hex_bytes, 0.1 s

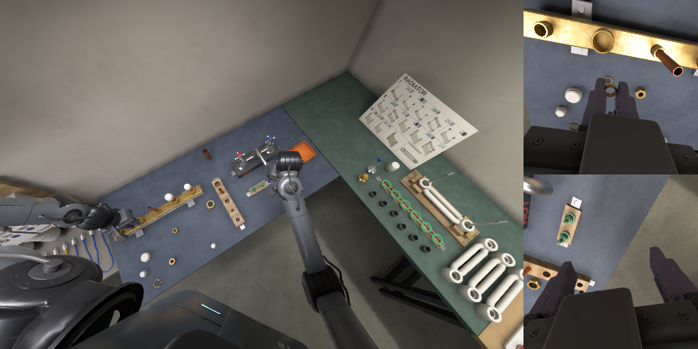R 82 713 237, 0 100 0, 93 0 -37, 94. L -544 794 84, 0 100 0, 84 0 54, 15. Base. Head 22 69. Camera 945, 0 93 36, 100 0 0

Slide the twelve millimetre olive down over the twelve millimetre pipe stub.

8008008008008008000008808E67E6800800800FFC800800800800800
